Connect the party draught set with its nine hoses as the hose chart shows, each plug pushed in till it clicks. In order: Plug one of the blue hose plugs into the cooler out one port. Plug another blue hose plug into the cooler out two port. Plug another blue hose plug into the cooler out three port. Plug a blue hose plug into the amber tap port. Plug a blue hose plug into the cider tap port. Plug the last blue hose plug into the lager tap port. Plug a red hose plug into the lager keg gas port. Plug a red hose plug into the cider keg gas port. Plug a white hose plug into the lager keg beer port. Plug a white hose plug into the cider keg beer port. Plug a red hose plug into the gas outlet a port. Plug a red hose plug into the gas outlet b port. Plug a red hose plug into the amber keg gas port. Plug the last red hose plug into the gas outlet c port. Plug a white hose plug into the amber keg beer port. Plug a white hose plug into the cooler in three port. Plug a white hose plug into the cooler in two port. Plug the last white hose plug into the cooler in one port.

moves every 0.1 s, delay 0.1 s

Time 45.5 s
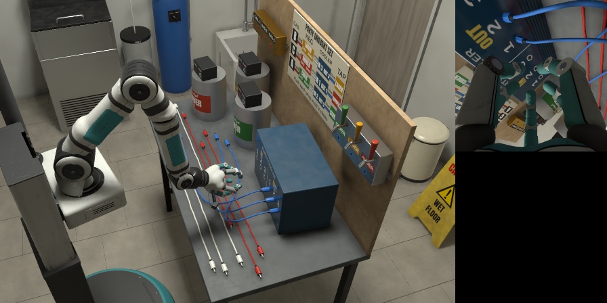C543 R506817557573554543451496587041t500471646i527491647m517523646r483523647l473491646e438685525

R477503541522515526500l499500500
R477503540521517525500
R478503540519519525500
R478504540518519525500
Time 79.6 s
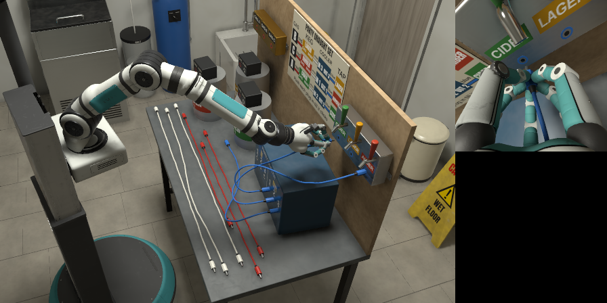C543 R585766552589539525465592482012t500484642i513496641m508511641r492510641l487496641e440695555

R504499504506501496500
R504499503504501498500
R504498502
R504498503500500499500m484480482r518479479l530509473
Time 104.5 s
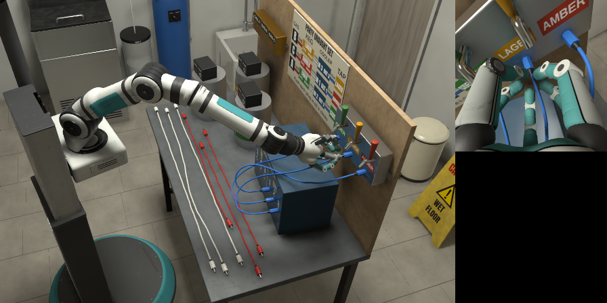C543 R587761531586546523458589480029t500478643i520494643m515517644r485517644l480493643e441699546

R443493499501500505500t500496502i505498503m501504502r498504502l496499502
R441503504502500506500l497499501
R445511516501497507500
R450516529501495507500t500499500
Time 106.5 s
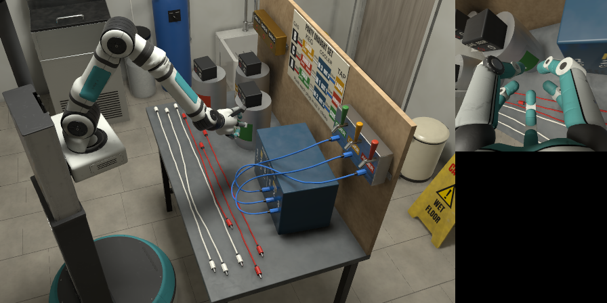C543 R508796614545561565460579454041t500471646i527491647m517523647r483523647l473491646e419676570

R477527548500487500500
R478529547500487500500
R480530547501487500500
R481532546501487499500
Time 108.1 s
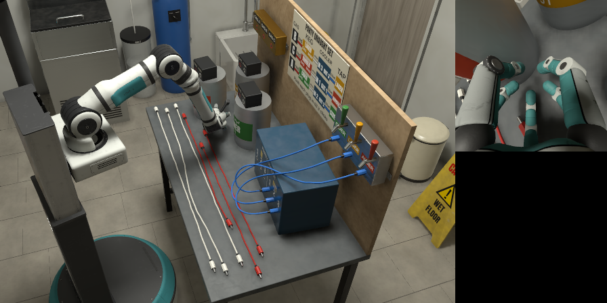C543 R491848689508554584505584446041t500471646i527491647m517523647r483523647l473491646e446724612

hold
hold
hold
hold
R500498498
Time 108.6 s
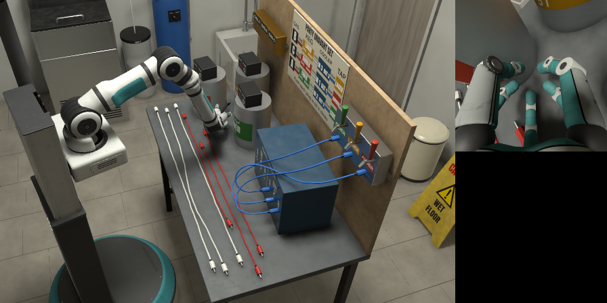C543 R492849689508553584506584446041t500471646i527491647m517523647r483523647l473491646e446725612

R501498497
hold
hold
hold
R498500503
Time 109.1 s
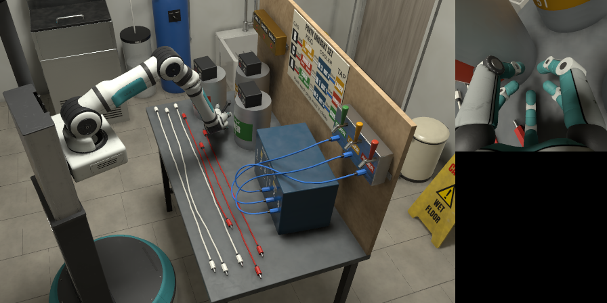C543 R492849689508553584506584446041t500471646i527491647m517523647r483523647l473491646e446725612

R496500507
R496500509500501500500
R496499508
R496498507
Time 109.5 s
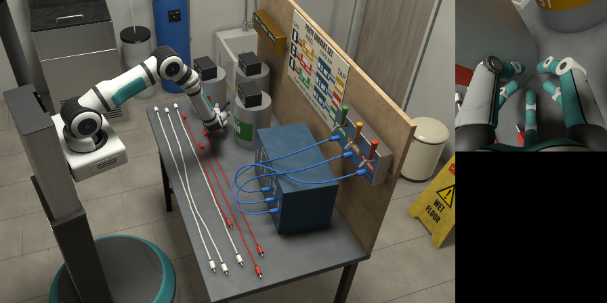C543 R491849692509553584505584446041t500471646i527491647m517523647r483523647l473491646e445725613

R496499508t500498501
R495500510
R494500512t500495503l499496502
R493501514t500493504
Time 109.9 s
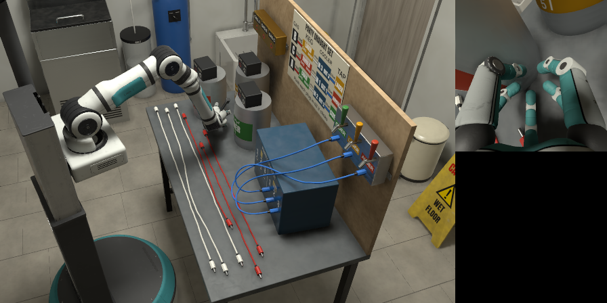C543 R491848693509553584504585447038t500476644i527491647m517523647r483523647l473495645e445725614

R492502515t500491504l498494503
R492503515t500488505l497493504
Rt500486506l497488504
Rt500484507l496486505
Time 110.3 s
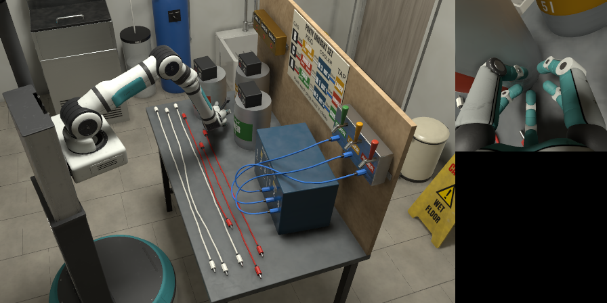C543 R491848694509552585504585447036t500479643i527491647m517523647r483523647l475499644e444725615

Rt500482507l495485505
R492503513t500480507l494484505
R494503509t500479508l494483505
R496502505t500478508l493482505
R497501501t500478507l492484504
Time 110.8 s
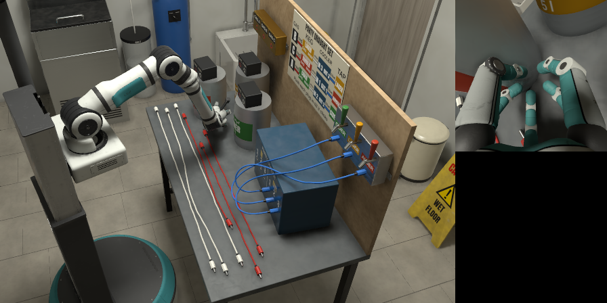C543 R491848693509552585504585447038t500476644i527491647m517523647r483523647l475497645e445725615

R499500498t500479506l492484503
R500499496t500480505l492486502
R500496494l492490502
R497486493t500487503l494492501
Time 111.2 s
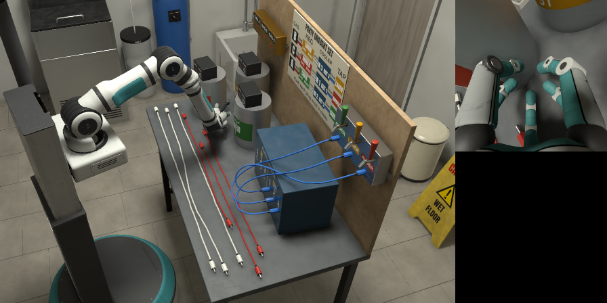C543 R491850691509553584505584446044t500467648i527491647m517523647r483523647l472485648e445726613

R492476492500499500500t500492502l496498501
R489466490499497501500t500497501l501506499
R487459488496494502500t500501500l505511498
R489452486493491501500t500511497l505511498
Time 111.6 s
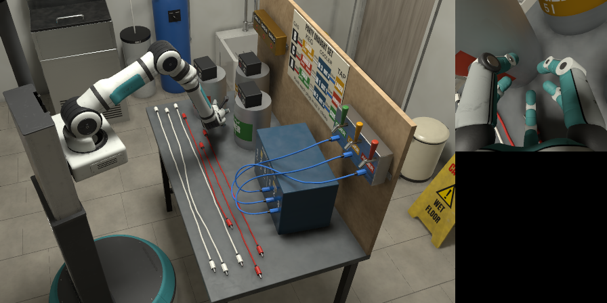C543 R489841687507554584505584446051t500456651i527491647m517523647r483523647l467480649e443717610

R491448487491488501500t500513496l504507498
R495447490489488499500t500511497
R500448494488488496500t500506498
R505451499487489492500
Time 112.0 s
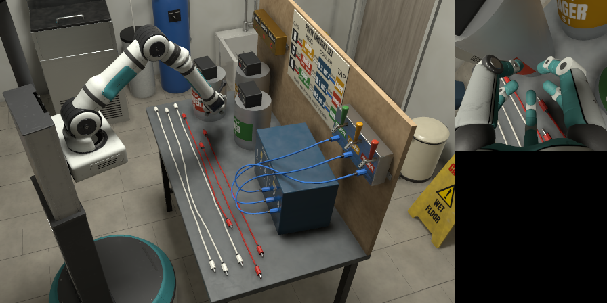C543 R485820682495564577514576437043t500469648i527491647m517523647r483523647l472491647e434698603

R510453502486490490500
R514455506486492488500
R517458509486494486500
R520461512487496484500
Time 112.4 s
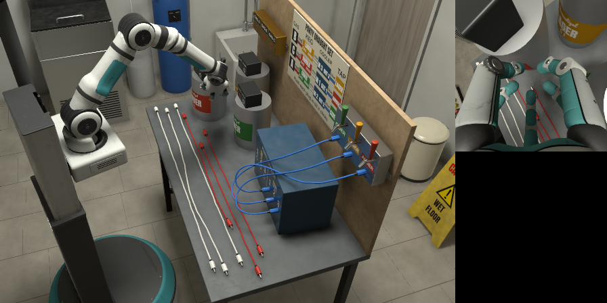C543 R489800683496579561534559427041t500471647i527491647m517523647r483523647l472491646e424687601

R522463515488497483500
R523467520488498482500
R524472525489498481500
R523482533491499481500
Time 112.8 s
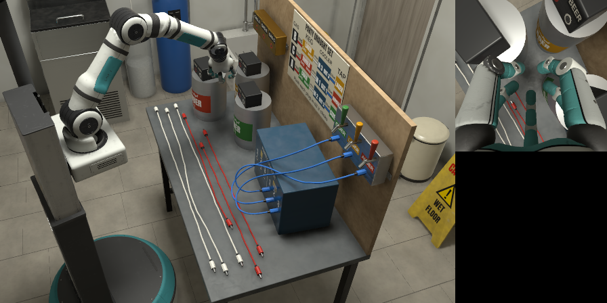C543 R499785689514588545549534420041t500471647i527491647m517523647r483523647l472491646e418684604

R522493540492499482500
R517506542493499483500
R512516539494498485500
R505522531496498490500
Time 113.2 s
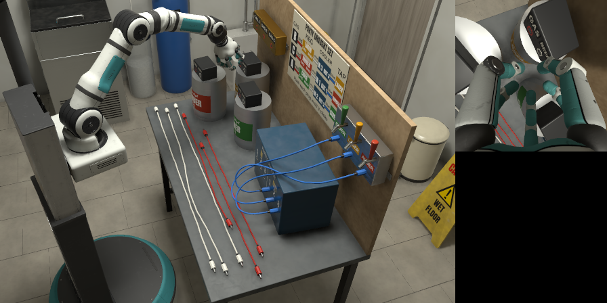C543 R509781706537587534556509418041t500471647i527491647m517523647r483523647l472491646e419692615

R500524522498499495500
R497522513
R497517508501500499500
R498509504
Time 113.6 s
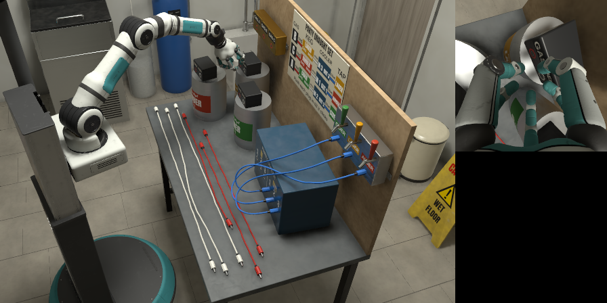C543 R511791717544584531558500419041t500471647i527491647m517523647r483523647l472491646e421702624

R498502500
hold
hold
hold
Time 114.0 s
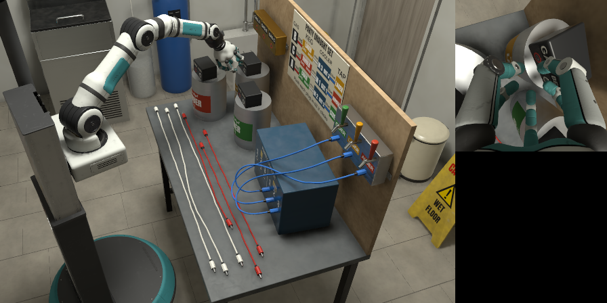C543 R510793719544584532558500419041t500471647i527491647m517523647r483523647l472491646e421703625

hold
R503500499
R506500500
R507499500
R506499500499500500500
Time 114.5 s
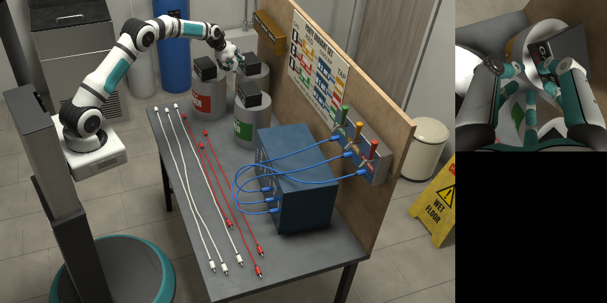C543 R512793719544584532558500419041t500471647i527491647m516523646r483523647l472491646e422705626

R506499501m504502501
R507499502i502501500
R508499502m508503502
R508499502i506501501m510505503
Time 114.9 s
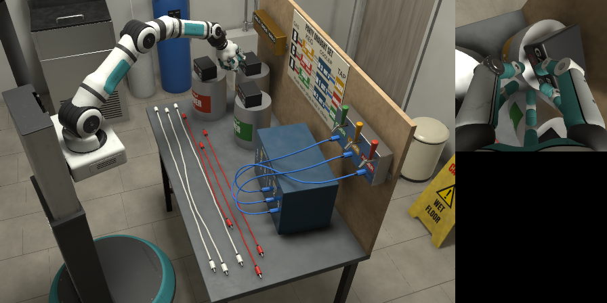C543 R513793719545584531558499418038t500471647i523490645m510521644r483523647l472491646e423707627

R507500501i508502502m512506504
Ri510502503m513507504
Ri511502503m514508505
Ri512502504m516508505
R506501500i512502504m517508505
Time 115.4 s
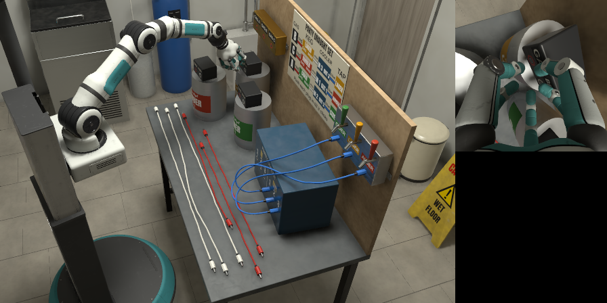C543 R514792720545584531558499418038t500471647i522491645m509522644r483523647l472491646e423707627

R507500500501498501500i512501504m517508504
R508500498500497501500i512501503m517507503
R509501495500496501500m517506503
R509500494500494501500m518506503
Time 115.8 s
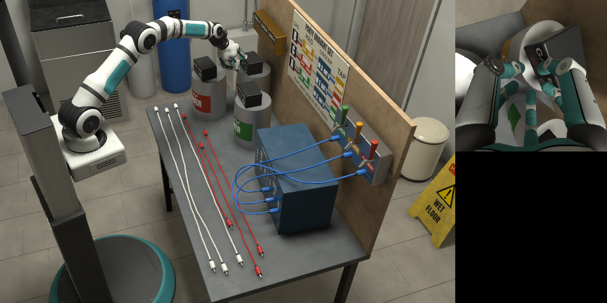C543 R514792720545584532559499419040t500471647i526492646m514523646r483523647l472491646e424707626

R510500492500493500500i511500503m518506503
R511500492500492500500m518507503
R511500493500492501500m519507503
R511499494500492501500
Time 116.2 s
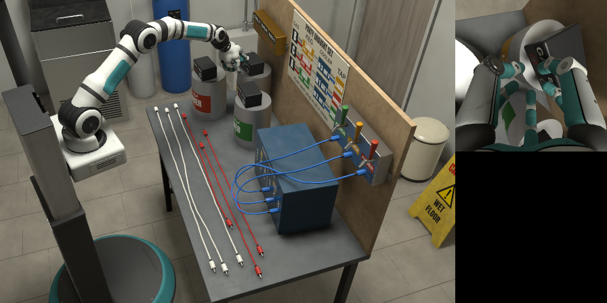C543 R516793716542583536566499425040t500471647i527491646m515523646r483523647l472491646e425705624

R511499494500493501500
R512499494500494501500m520509504
R511499497500495500500i509503502m520511504
Rm521512504
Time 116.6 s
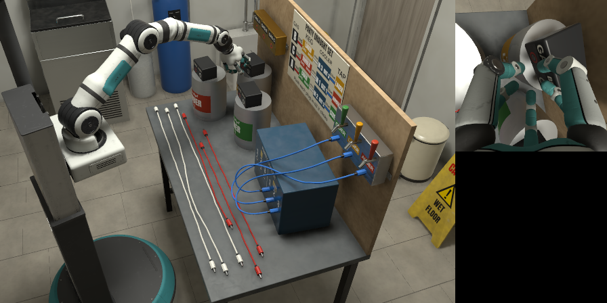C543 R517793713538584539572500431038t500471647i529489647m515519645r483523647l472491646e426704621

R509499501500499501500i508504502m522514505
Ri508505502m522515505
Rm522516505
Ri509505502m523516505
